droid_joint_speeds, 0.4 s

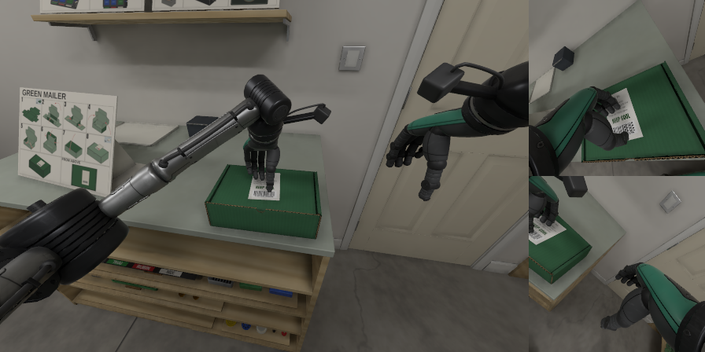R joints 70 64 -28 125 67 -101 44, 472 -259 1058, 0 -1 -100, 100 -1 0, 83, tips 15 -2 125, 21 95 125, 4 96 125, -12 96 122, -27 97 106. L joints 85 11 -58 84 43 -105 61, 576 -9 970, -17 -1 -98, -98 -12 17, 47, tips 15 -16 124, 21 -79 126, 4 -78 125, -13 -78 122, -27 -80 109. Torso joints 197. Base. Head 0 24. Camera 174 0 1261, 82 0 -57, 0 -100 0

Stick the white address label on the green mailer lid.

[0.00, 0.00, 0.00, 0.00, 0.00, 0.00, 0.00, 0.14, 0.000, 0.000, 0.000, 0.000, 0.000, 0.000, 0.000, 0.000, 0.000, 0.000, 0.000, 0.000, 0.000, 0.000, 0.000, 0.10, -0.02, -0.16, -0.24, 0.12, 0.27, -0.14, 0.51, 0.000, 0.000, 0.000, 0.000, 0.000, 0.000, 0.000, 0.000, 0.000, 0.000, 0.000, 0.000, 0.000, 0.000, 0.000, -0.001, 0.000, 0.000, 0.000, 0.00, 0.00]
